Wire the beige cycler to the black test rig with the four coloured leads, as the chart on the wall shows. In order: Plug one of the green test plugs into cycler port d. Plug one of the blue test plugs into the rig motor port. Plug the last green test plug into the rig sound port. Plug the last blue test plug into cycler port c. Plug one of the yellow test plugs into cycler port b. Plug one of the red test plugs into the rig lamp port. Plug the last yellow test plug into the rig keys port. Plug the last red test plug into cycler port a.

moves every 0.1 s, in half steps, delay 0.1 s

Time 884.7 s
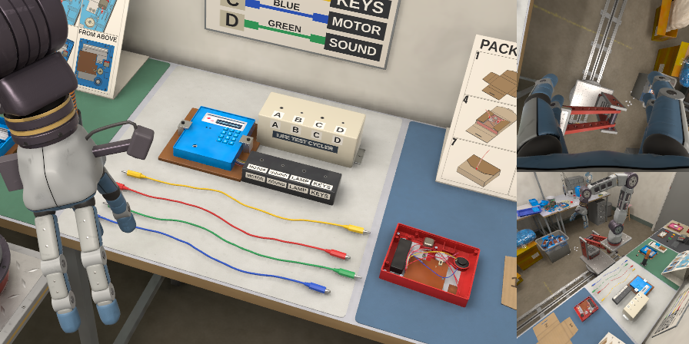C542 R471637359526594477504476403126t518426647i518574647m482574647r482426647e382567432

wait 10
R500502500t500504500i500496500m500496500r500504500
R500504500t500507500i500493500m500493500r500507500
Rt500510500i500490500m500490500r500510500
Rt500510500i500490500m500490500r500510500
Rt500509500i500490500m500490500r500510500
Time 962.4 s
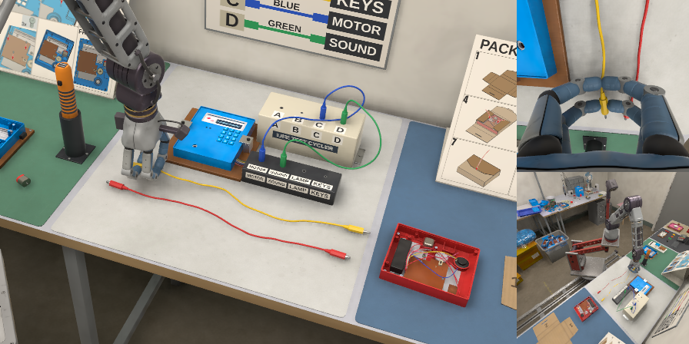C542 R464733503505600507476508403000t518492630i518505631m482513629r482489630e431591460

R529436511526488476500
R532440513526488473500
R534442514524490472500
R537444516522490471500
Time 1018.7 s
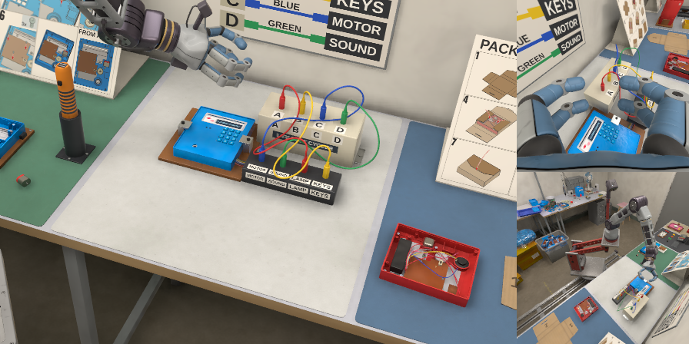C542 R508689534589542517519500402047t518468633i518531632m482531632r482469632e422593468

Ri500503503
hold
hold
hold
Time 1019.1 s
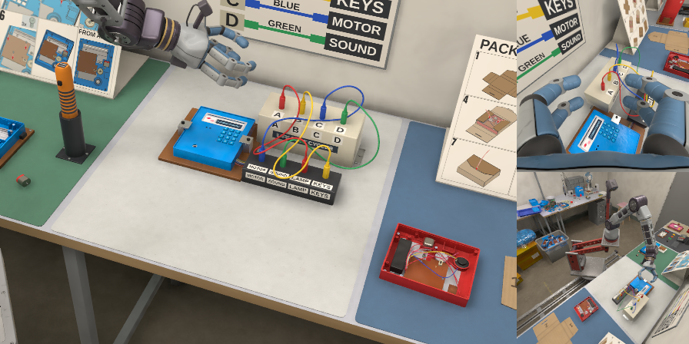C542 R508689534589542517519500402060t518463639i518538639m482538639r482462639e422593468

Rt500499500
hold
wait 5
R500498500
hold
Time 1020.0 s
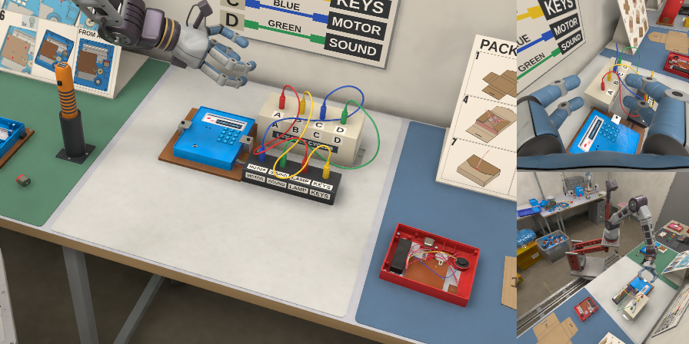C542 R508689534589542517519500402061t518462639i518538639m482538639r482462639e422593468

done
